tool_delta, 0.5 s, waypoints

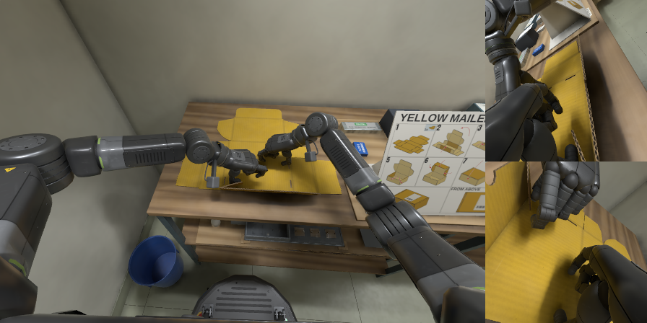R 111 574 445, -3 100 3, -97 -3 23, 34, tips 13 14 113, 15 83 116, 6 44 75, -10 40 66, -21 39 60. L 18 550 357, 13 99 3, -97 14 -21, 30, tips 16 -16 107, 16 -78 107, 6 -44 74, -10 -40 66, -22 -39 60. Base. Head 2 50. Camera 1401, 0 79 62, 100 0 0

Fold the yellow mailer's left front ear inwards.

R505496520504502500510t502494502i499508503m500500500r500500500l500500500 L458516447501500498501t500500500i500501500m500500500r500500500l501500500 B500500500
